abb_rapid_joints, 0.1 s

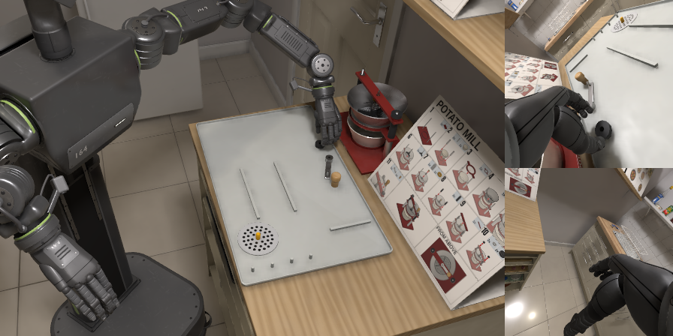R joints 153 87 -131 137 80 -79 51, 401 -299 318, 0 0 -100, 100 0 0, 81, tips 13 -10 103, 18 89 104, 3 90 105, -11 90 102, -24 88 86. L joints 72 86 -104 76 143 -44 -84, 417 521 47, 0 0 -100, -74 67 0, 41, tips 13 -13 104, 17 -66 105, 4 -67 105, -11 -67 103, -24 -68 92. Torso joints 776. Base. Camera 848 -521 1012, -38 60 -70, 84 54 0
T_ROB_R: MoveAbsJ [153.3,86.5,-131.1,137.2,80.0,-78.9,51.1], vmax, fine, tool0;
T_ROB_R: g_MoveTo 80.6;
T_ROB_R: Set_thumb [12.5,-10.4,103.3];
T_ROB_R: Set_index [17.7,89.0,104.3];
T_ROB_R: Set_middle [3.3,89.6,105.3];
T_ROB_R: Set_ring [-10.5,89.9,102.2];
T_ROB_R: Set_little [-23.7,87.8,85.8];
T_ROB_L: MoveAbsJ [71.9,86.2,-104.4,76.0,142.5,-43.9,-83.8], vmax, fine, tool0;
T_ROB_L: g_MoveTo 41.1;
T_ROB_L: Set_thumb [12.6,-12.7,104.3];
T_ROB_L: Set_index [17.4,-66.0,105.3];
T_ROB_L: Set_middle [3.6,-66.7,105.1];
T_ROB_L: Set_ring [-10.7,-66.9,102.6];
T_ROB_L: Set_little [-23.5,-68.5,92.0];
Set_torso [775.9];
Set_base [0.0,0.0,0.0];

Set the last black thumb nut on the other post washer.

T_ROB_L: MoveAbsJ [69.1,84.1,-105.0,73.6,146.6,-42.3,-87.7], vmax, fine, tool0;
T_ROB_L: g_MoveTo 40.8;
T_ROB_L: Set_thumb [12.5,-12.7,104.3];
T_ROB_L: Set_index [17.4,-65.6,105.3];
T_ROB_L: Set_middle [3.6,-65.9,105.1];
T_ROB_L: Set_ring [-10.8,-66.4,102.6];
T_ROB_L: Set_little [-23.4,-68.4,92.0];
Set_base [0.1,-0.1,0.0];
